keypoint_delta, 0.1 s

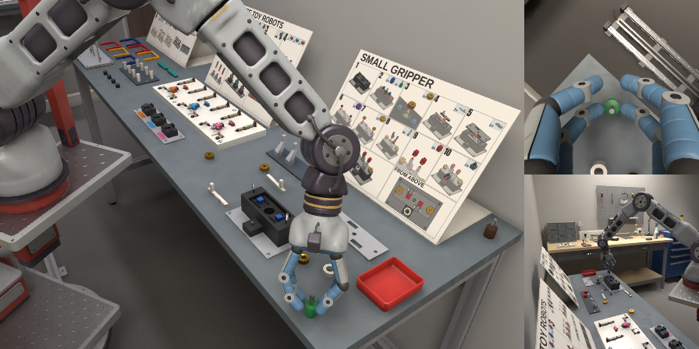R 79 566 465, -9 91 -42, -98 0 22, 18, tips 18 -17 147, 18 18 146, -18 17 147, -18 -17 147. Camera 619, 0 56 83, 100 0 0

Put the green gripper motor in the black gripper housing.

R500500500491500502509500498t500505500i500495500m500495500r500505500
